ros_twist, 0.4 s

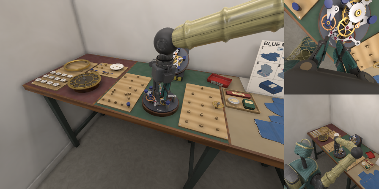R 594 9 100, 0 0 -100, 44 -90 0, 23. Base. Camera 135 14 452, 78 14 -61, 17 -99 0

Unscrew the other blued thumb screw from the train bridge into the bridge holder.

twist: {linear: {x: -0.002, y: -0.079, z: -0.014}, angular: {x: -0.01, y: 0.00, z: -0.47}}
gripper: {position: 0.023}
cmd_vel: {linear: {x: 0.000, y: 0.000}, angular: {z: 0.000}}
